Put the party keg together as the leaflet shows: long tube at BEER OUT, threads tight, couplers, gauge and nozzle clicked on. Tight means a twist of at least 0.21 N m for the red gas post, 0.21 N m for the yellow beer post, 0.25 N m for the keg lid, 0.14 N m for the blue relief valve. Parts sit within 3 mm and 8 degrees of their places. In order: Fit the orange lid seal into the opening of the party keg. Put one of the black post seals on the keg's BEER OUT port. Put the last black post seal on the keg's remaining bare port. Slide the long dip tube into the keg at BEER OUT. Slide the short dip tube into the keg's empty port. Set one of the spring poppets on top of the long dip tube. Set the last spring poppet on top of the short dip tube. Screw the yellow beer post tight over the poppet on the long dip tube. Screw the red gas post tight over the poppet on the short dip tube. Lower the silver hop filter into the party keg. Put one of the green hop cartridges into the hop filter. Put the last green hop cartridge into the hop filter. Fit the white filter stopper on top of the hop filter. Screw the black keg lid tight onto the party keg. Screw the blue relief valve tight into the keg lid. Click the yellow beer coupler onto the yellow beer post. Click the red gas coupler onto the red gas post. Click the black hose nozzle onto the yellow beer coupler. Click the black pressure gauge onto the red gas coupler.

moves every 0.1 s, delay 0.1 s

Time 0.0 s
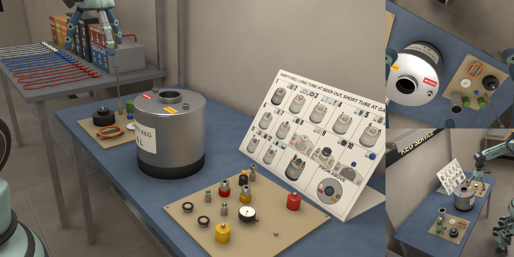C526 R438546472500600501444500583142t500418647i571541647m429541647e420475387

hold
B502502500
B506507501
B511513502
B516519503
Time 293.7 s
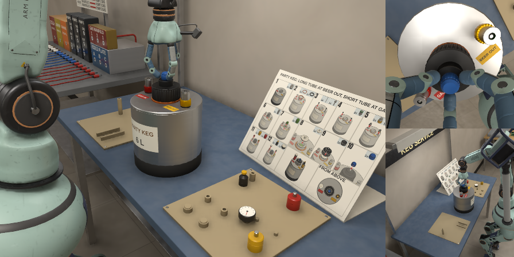C526 R480569484500600501448501414030t500476646i520512646m481512646e423473427

R500500500500465500500m498501500
R500500500500449500500
R500500500500444500500
R500500500500443500500
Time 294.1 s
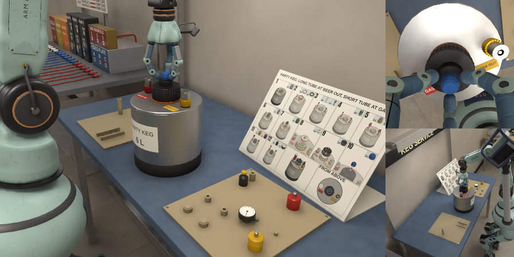C526 R480569484500600501491501400034t500475646i521513646m478513646e423473427

R500500500501443500500i501500500
R500500500501444500500
R500500500500443499500
R500500500500444499500
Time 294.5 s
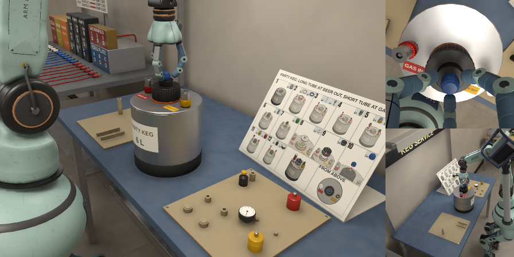C526 R480569484500600501570501429035t500475646i522513646m478513646e423473427

R500500500500444500500
R500500500500444500500
R500500500500443500500
R500500500500443500500
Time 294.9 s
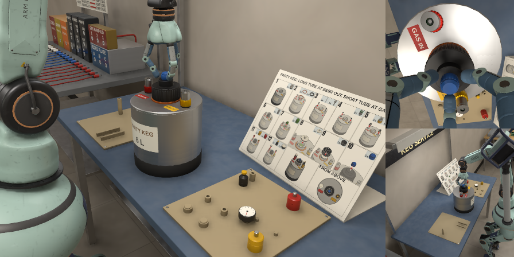C526 R480569484501600501599499517035t500475646i522513646m478513646e423473427

R500500500500443500500
R500500500500443500500
R500500500500443500500
R500500500500443500500
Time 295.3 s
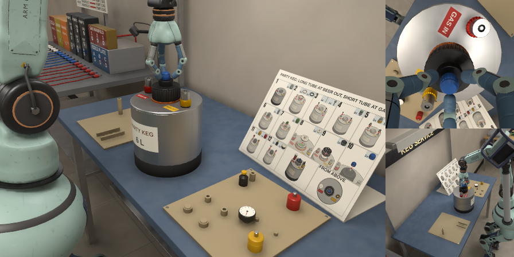C526 R480569484501600501561499579035t500475646i522513646m478513646e423473427

R500500500500444500500
R500500500500443500500
R500500500500443499500
R500500500500444499500
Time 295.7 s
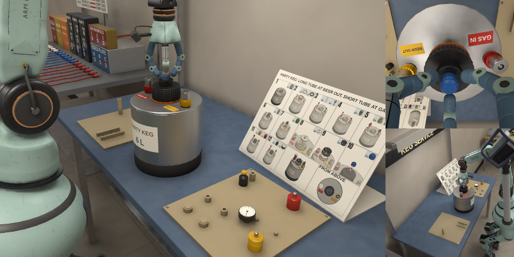C526 R480569484500600501479499598035t500475646i522513646m478513646e423473427

R500500500500443500500
R500500500500456500500
R500500500500480500500
R500500500500495500500
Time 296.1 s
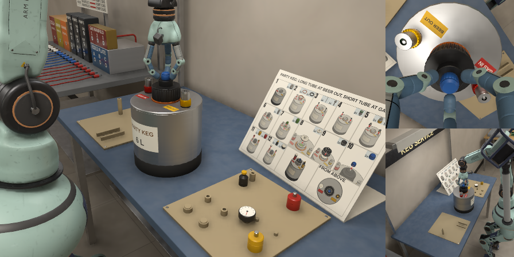C526 R480569484500600501416500554035t500475646i522513646m478513646e423473427

hold
hold
Rt500510500i491495500m510494500
hold
Rt500501500i499499500m502499499
